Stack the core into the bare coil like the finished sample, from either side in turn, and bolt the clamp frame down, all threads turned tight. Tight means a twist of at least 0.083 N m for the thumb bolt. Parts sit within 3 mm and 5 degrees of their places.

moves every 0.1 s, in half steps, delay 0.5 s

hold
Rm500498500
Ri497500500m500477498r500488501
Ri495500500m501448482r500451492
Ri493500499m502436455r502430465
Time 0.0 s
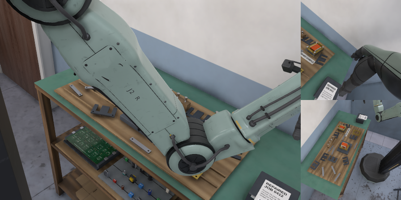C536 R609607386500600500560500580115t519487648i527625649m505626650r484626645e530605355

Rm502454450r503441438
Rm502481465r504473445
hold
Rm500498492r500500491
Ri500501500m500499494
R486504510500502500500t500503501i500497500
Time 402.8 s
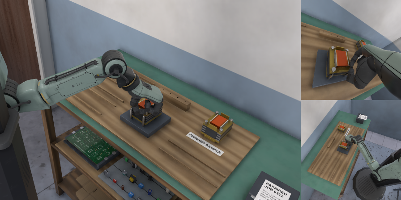C536 R512663450501600500598499521000t521543628i527568630m508554576r487551568e403629417

Rt505512494i503487493
Rt505514493i503486492r500500501
hold
R499500502i500486491m500500501
Ri498486491
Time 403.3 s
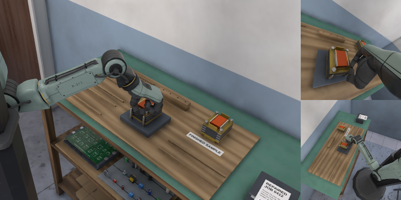C536 R512663450501600500598499522000t521543628i525569630m508554575r487552567e403629417

Rt510512493
hold
hold
Rt509513493
hold
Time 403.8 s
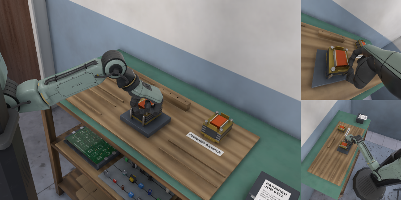C536 R512662449501600500598499521000t523543628i531568631m508554575r487552568e403629417

hold
hold
hold
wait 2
Rt505507497i496494496
Rt499500500i500499500
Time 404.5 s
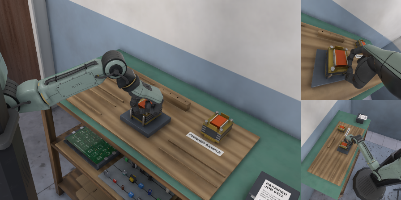C536 R512663449501600500598499521000t526543628i535566630m508554576r487552568e403629417

Rt500499500i501500500
Rt501499500i501501500
Rt502499500
R496500507500500500500t501499500i500503500m500500501
Rt499496500i495508501m500499506r500498505
Rt499495500i493509501m500499508r500499506
Rt500495501i494507501r500498506
Rt501496501i498501500
R499498502500488500500
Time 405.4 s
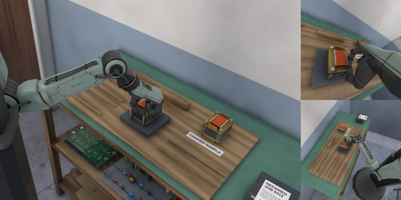C536 R512663449501600500598499521000t525541628i535566630m508554576r487552568e403629417

R499498504500468500500
R501498504498456501500t502500500
R501500502500452500500t501501500
R500502500500462500500t500502500
R498502501500482500500t500503500i501499500
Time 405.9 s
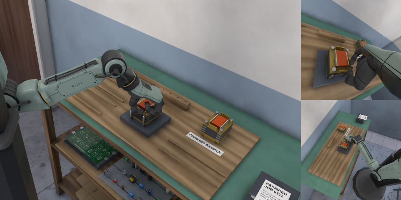C536 R512663450500600500598500521009t522537628i528576631m508553584r487550574e403629417

Ri501498500
Rt500502500
hold
Rt498501500i495496500m500500506r500499505
Rt498503500i495495500
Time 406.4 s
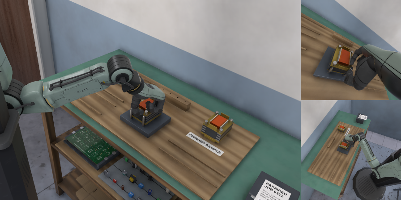C536 R512662450501600500585500552009t524536629i528575631m508553584r487550575e407629417

Rt499504500i497495499
R498500501500500500500i500494499
Rt500503500i500494500
Rt500498500
Rt500500499i500498498
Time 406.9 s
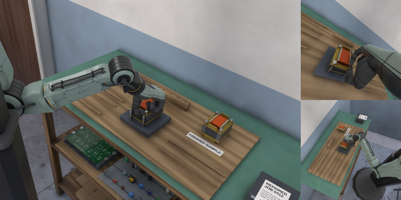C536 R512662450501600500583499556006t524539629i529575631m508553584r487549575e407629417

Rt500504497i501496496m500499497r500500498
Rt501509496i502493495m500499496r500500496
Ri502491495
Rt501508497m500500496r500500496
Rm500500496r500500497
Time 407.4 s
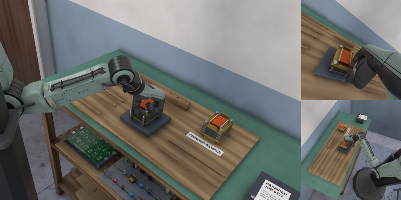C536 R512662451500600500583499556001t522541629i524569632m508553590r487549579e407629417

Rm500500496r500500497
Rm500500496r500501497
hold
Rm500500496r500501497
hold
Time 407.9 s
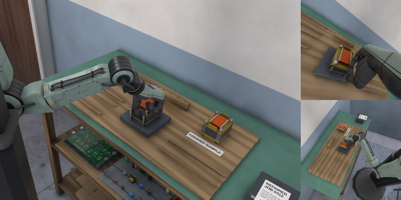C536 R512663450500600500583500556000t523543628i525569631m508552585r487549575e407629417

Rm500501497r500501497
hold
hold
hold
hold
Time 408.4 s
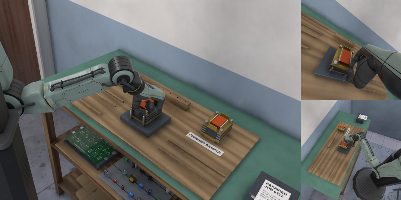C536 R512663450500600500583500556000t523543628i525569631m508552579r487550570e407629417

hold
Rt501504498i501496498m500500501r500500501
Rt500496500i501504500m500500503r500499502
Rt498496500i501505500m500500504r500499503
Rt494497500i505503500r500499503
Rt490501500i508499500m500500503r500500503
Rt490504500i510495500
Rt493506500i506494499m500500502r500500502
Rt500507499i501492498
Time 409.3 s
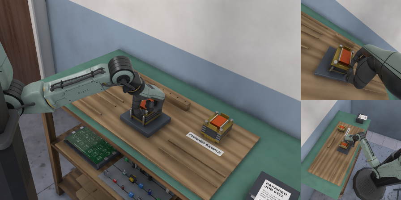C536 R512663450500600500583500556000t523542628i525570631m508553578r487550569e407629417

Rt506510498i496490497m500500501
R484506511t509510497i494488495m500500501r500500501
Rt508506499i495490496
Rm500500501
R485508506r500500501
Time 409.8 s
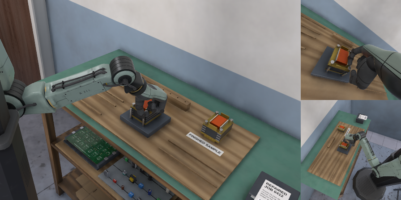C536 R513662449501600501584499555000t511544628i535570631m508553582r487550573e408628417

Rt506502499m500500501
Ri497495496
Rt507501498
Ri497495496
Rt508501499
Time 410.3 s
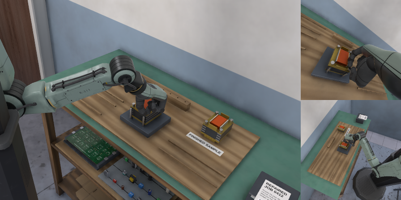C536 R513662450501600501583499555000t515552626i532564630m508553584r487550574e408628417

Rt509502499
Rt503492503i500504501
Rt501489503i501506501
Ri502507501
R487504506t500491504i503504501
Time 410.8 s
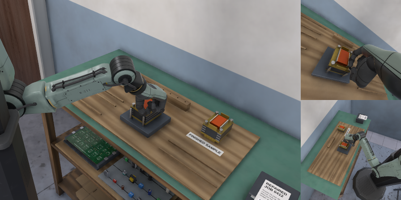C536 R513662450501600500583499556000t514552625i530565630m508553584r487550575e408628417

Rt499497502i505501501
Rt496502500i506498501
Rt496503500
Rt499504500i501496501
Rt504507498i497494499
Rt508510497i495491497
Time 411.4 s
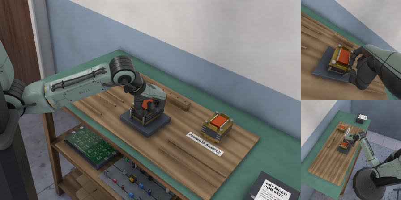C536 R513662450501600500583499556000t515542628i531570630m508553584r487550575e408629417

Rt509507498
hold
Ri497495498
Rt506502499
hold
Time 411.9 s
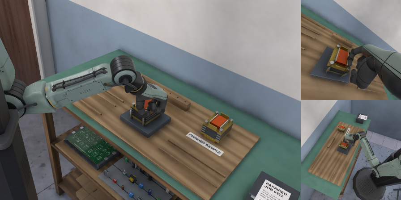C536 R514662450501600501584499555000t512547628i534566630m508553584r487550575e408628417

Rt508502499i498495498
Rt508502498
Ri498495497
Rt509502498
Rt503493502i499504501
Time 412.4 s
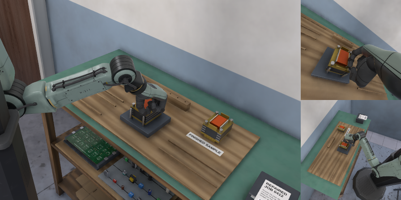C536 R513661450501600501583499556000t515552626i531564629m508553584r487550575e408628417

Rt502491503i501506502
Rt501489503i502508502
R487502504t501490503i503505501
Rt500494503i504502501
Rt496500501i505499501
Rt495503500i504497501
Rt498504500i503497501
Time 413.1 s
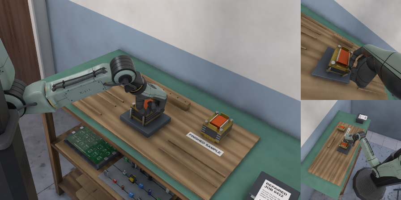C536 R513662450501600500583499556000t514551625i529567630m508553584r487550575e408628417

Rt503506498i499494499
Rt508509497i496491497
Rt508510497i494489496
Rt507505499i496493498
hold
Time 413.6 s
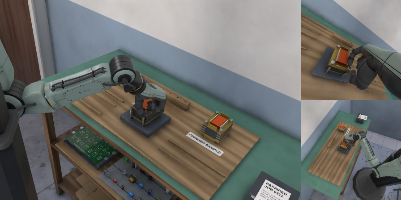C536 R513661449501600501583499555000t511543628i534569630m508553584r487550575e408628417

hold
Rt507502498
Ri497495497
hold
Rt508502498
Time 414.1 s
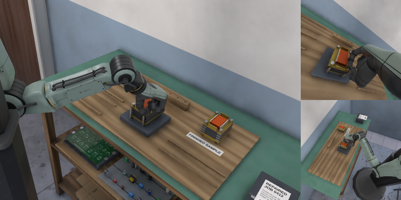C536 R513661450501600500583499555000t515551627i532563630m508553584r487550575e408628417

R487506504i498495497
Rt509502498
Rt503492502i501505501
Rt501489502i503507501
R487504504
Rt500492503i504504501
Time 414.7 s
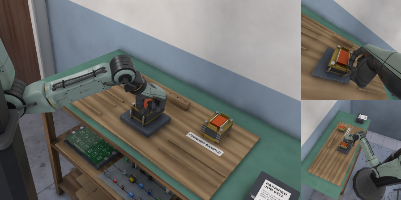C536 R513661450501600500583499556000t514551626i530564630m508553584r487550575e408628417

Rt497499501i504500501
Rt495503500i505498501
Rt497504500i504497501
Rt501505499i501496500
Rt506508498i497493498
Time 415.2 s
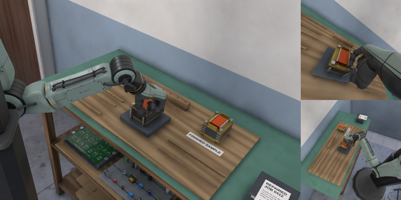C536 R513662450501600500583499556000t514544627i531569630m508553584r487550575e408628417

Rt508510497i494490497
Rt508506498
Rt505503500
Rt506502499i498495498
hold
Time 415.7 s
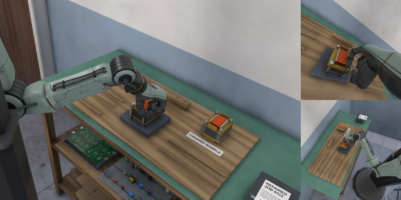C536 R514661449501600501584499555000t511545628i535567630m508553584r487550575e408628417

Rt507502498i497495497
hold
Rt508502498
R487504504i498496497
Rt509502498
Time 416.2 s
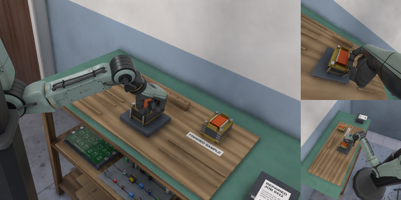C536 R513661450501600500583499556000t515551627i531563630m508553584r487550575e408628417

Rt503493502i500504501
Rt502490502i503506501
Rt501489503i503507502
Rt501491503i504504501
Rt499495502i504501501
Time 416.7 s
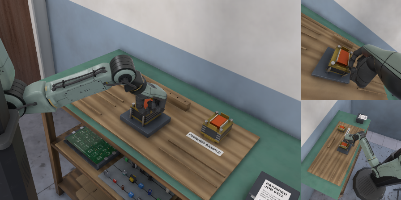C536 R513661450501600500583499556000t514551626i529564630m508553584r487550575e408628417

R491502507t496501500i505498500
Rt495503500i504498501
Rt499504500i502496500
Rt504507499i498493499
Rt508510497i495490497
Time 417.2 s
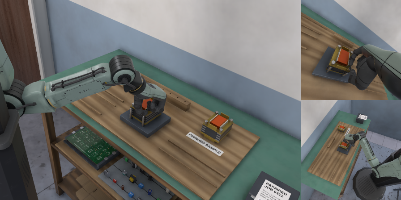C536 R512661450501600500583499556001t515542628i532571630m508553584r487550575e408628417

Rt508510497i494489496
Rt506504499i496493497
Ri497495497
Rt506502499
hold
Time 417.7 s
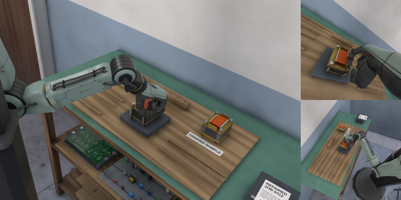C536 R514661450501600500584499555000t513548627i534566630m508553584r487550575e408628417

Rt508502498i498495497
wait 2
Ri498495497
Rt509502498
Rt502491502i500506501
Rt501489502i502508501
Rt500489502i503507501
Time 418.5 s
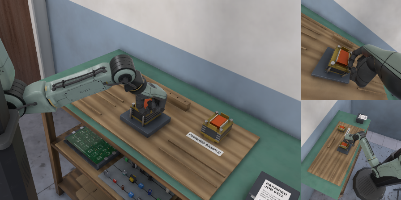C536 R513661450501600500583499556000t515552626i530564630m508553584r487550575e408628417

Rt500492503i504503501
Rt498498502i505499501
Rt496502501i505497501
Rt497504500i503496500
Rt501506499i499494499
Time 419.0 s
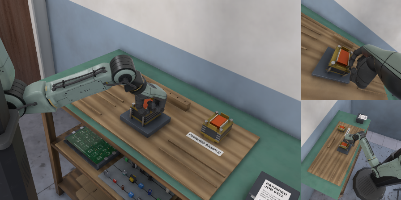C536 R513661450501600500583499556000t513547626i530570631m508553584r487550575e408628417

Rt506509497i495491497
Rt509510497i494489496
Rt508505499i496492497
hold
Rt506502499i497495497
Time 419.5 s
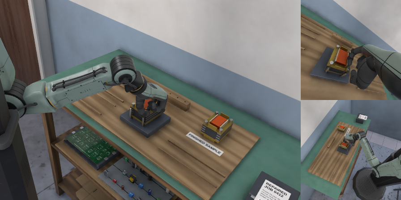C536 R514661449501600500584499555000t510544628i536568631m508553584r487550575e408628417

hold
Rt507502498
hold
Rt508502498
Ri498495497
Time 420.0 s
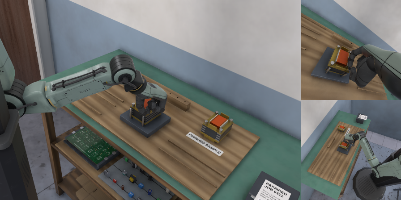C536 R513661450501600500583499555000t515552627i532563630m508553584r487550575e408628417

Rt509502498
Rt507502498i498496497
Rt504496500i500502499
Rt501490502i502507501
Rt501489503i502508502
Rt503489503i500507501
Rt507492502i497504501
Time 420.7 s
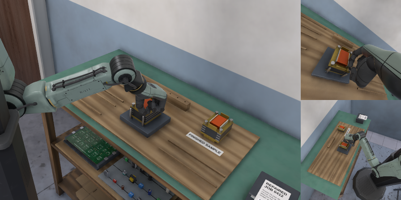C536 R513661450501600500583499556000t515551626i530564630m508553584r487550575e408628417

Rt507496501i495503501
Rt501500500i500499500
Rt499500500i499501500m500500501r500500501
Rt502499501i498503501m500499505r500499504
Rr500499505
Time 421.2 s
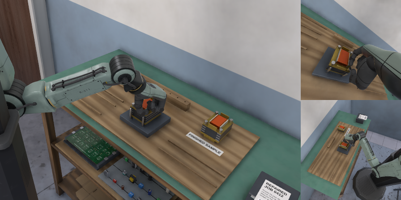C536 R512661450500600500583499556000t515542627i530571630m508553584r487550575e408628417

Rt503503501i497499501
R500500500t501506500i499495500
hold
Rt500504500i501495500
Rt500499499i501495500
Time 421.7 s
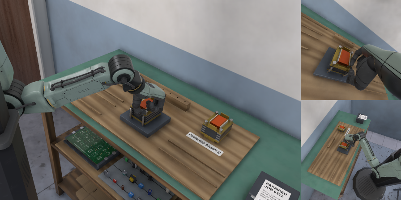C536 R512662451500600500583500556004t520539628i527573630m508553586r487549576e407629417

Ri500499500
Rt500503498i500497498m500500499r500500498
Rm500500497r500500497
Rt500505498i501496498r500500496
Rm500500497
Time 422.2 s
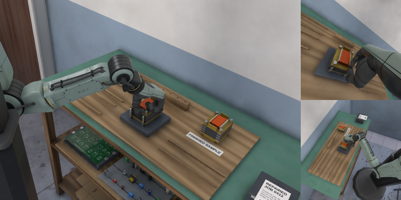C536 R511662451500600500583500556000t523543630i525569631m508552589r487549580e407629417

Rt500505498m500500497r500501497
Ri500495497m500500497r500501497
Rt500506498i500494497m500500497r500501497
Rt500507497i501493497m500500497
Rm500501497r500500498
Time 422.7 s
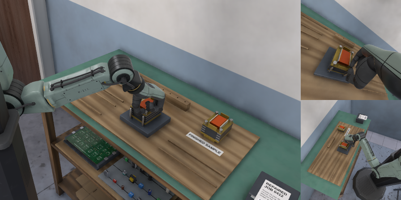C536 R511662451501600500583500556000t523543628i525568631m508552587r487549576e407629417

Rt501508497i502492496
hold
Rt501509496i502491495m500500498r500501498
hold
Rt500510495i501490494m500500498r500501498
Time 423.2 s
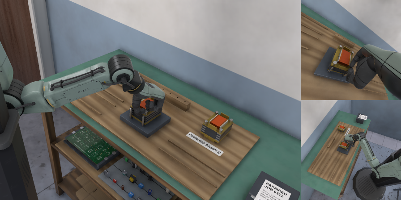C536 R511662451500600500583500556000t522543629i524568631m508552582r487550573e407629417

Rt501511495i502489494m500501498
hold
Rt501512494i502488493r500501499
Rt501513494
Rt501513493i502487492
Rt502514493r500499500
Ri502486492
Rt501515492
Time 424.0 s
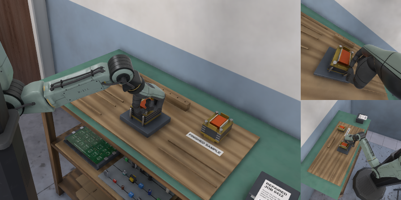C536 R512662450501600500583500556000t523543629i526568631m508554577r487551569e407629417

Ri500485491
R501500498
Rt502516491i502484490m500500499r500501499
hold
R497502503
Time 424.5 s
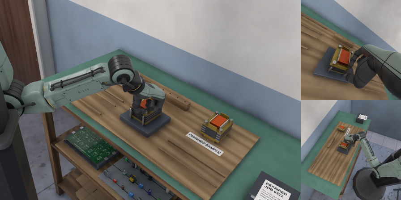C536 R512662450500600500583499556000t524543629i527568631m508554577r487551568e407629417

R501502498
hold
hold
R501502498500502500500
R501502498500504500500
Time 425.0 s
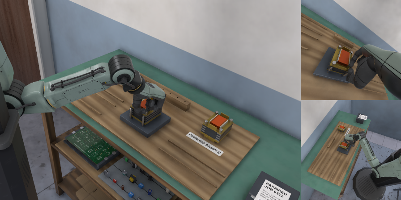C536 R512661450500600501583499556000t521543629i525568631m508554576r487552568e408629417

R501502498500506500500
R501502498500508500500
R501502496500510500500
R501502496500508500500
R501502498500508500500
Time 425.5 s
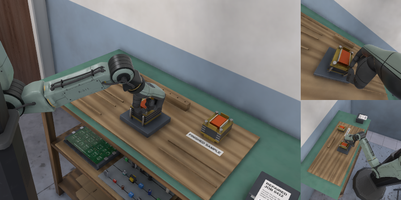C536 R512661451500600500583500556000t521543629i524568631m508554576r487552568e408629417

R501502498500508500500
R501502496500508500500
R501502496500508500500
R499502498500508500500
R499502498500508500500
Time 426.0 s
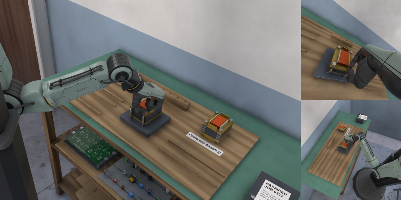C536 R512661450500600500586500551000t521543629i524568631m508554576r487552568e407629417

R499502498500510500500
R499502498498508501500
R499502498498508501500
R499502498500508500500
R499502496500508500500
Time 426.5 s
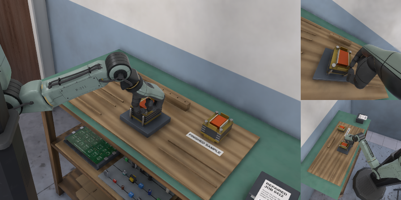C536 R512661450500600501589500545000t521543629i524568631m508554576r487552568e406629417

R499502498500508500500
R499502498500508500500
R499502498500508500500
R499502498500508500500
R499502498500508500500
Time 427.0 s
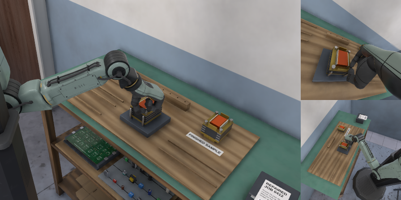C536 R512661450500600500593500537000t520543629i524568631m508554576r487552568e405629417

R499502498500508500500
R499502498500508500500
R499502498500508500500
R499502498500508500500
R499502498501510502500
